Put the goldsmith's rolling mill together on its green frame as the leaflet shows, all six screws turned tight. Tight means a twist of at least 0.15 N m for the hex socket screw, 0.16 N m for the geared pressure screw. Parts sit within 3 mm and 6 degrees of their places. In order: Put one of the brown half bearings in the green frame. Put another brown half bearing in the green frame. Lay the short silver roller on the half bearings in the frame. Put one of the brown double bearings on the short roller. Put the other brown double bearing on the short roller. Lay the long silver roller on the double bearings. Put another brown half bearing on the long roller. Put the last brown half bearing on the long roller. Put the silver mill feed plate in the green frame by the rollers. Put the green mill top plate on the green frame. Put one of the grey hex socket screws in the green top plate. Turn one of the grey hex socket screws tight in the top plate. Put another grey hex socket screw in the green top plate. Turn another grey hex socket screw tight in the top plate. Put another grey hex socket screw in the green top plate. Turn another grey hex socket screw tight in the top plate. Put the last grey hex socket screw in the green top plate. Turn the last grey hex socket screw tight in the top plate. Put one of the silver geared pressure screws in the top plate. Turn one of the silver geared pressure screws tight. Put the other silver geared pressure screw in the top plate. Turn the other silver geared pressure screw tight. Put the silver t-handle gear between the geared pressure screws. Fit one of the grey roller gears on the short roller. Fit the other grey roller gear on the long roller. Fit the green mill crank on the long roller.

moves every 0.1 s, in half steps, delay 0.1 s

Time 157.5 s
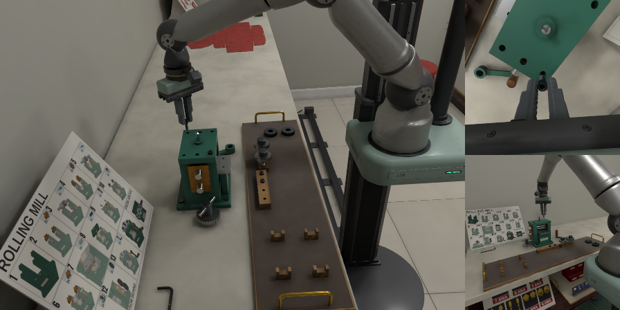C534 R461628483500600500423500436012e546543467

hold
hold
R500506500
R499512501
R499514501
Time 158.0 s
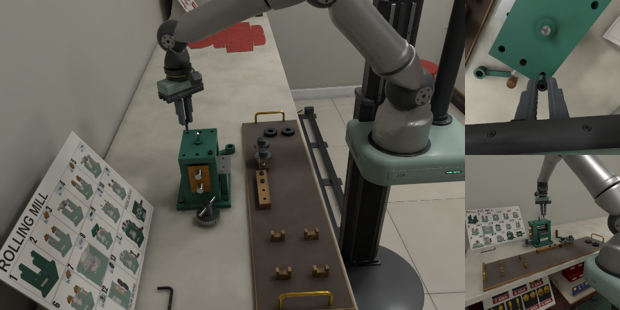C534 R461629483500600500423500436012e546543467

R500514500
R500514500
R500514500e496506490
R500516500e496506490
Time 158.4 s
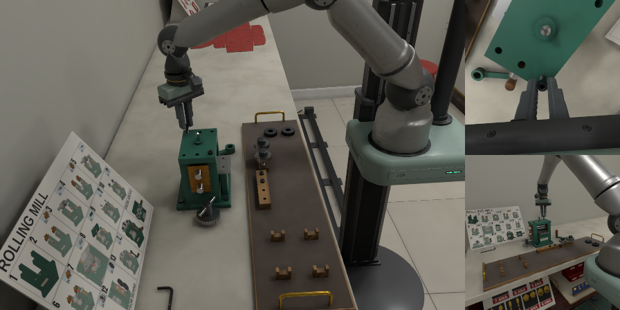C534 R460632483500600500423500436012e545544467

R500516497
R500512500
R500508500
hold
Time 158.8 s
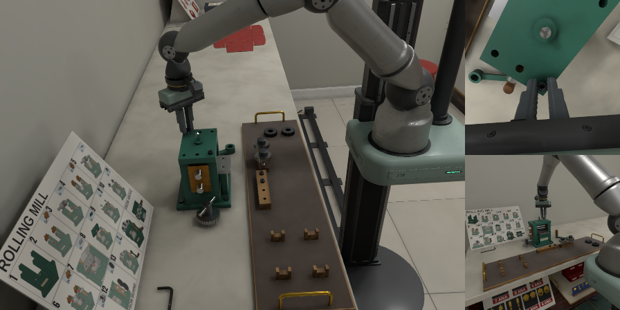C534 R460635483500600500423500436012e544545466

hold
R500502500500546500500
R500504500500592500500
R500502500500608500500
R500502500500612500500
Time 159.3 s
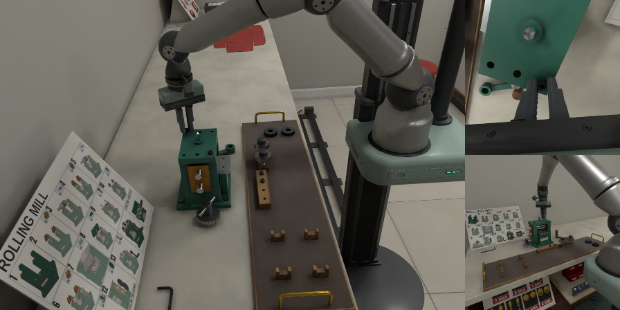C534 R461635483500600500406500466012e544546464

R500502500500612500500e495518466
R500502500500610500500
R500502500500610500500
R500502500500610500500
